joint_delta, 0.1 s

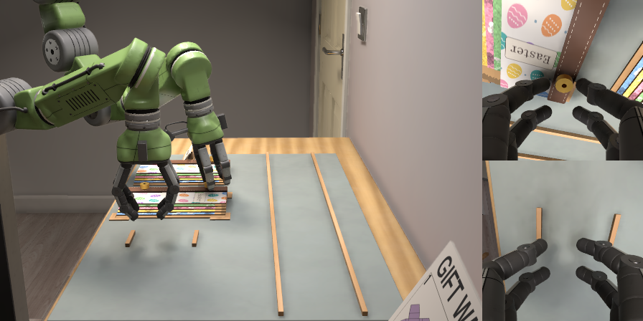R joints 10 -27 81 59 119 149 93, 452 -263 884, 0 0 -100, 96 28 0, 32, tips 18 -24 147, 18 24 146, -18 23 146, -18 -23 146. L joints -30 12 23 84 111 146 83, 513 -1 855, 18 9 -98, -44 90 0, 28, tips 18 22 147, 18 -22 147, -18 -20 147, -18 20 146. Torso joints 682. Base. Camera 814 -1230 1289, -19 94 -30, 98 19 -1

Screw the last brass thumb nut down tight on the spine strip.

R500498501501500501499499t500500500i500500500m500500500r500500500 L519534496458424620668501t500500500i500499500m500499500r500501500 B500500500
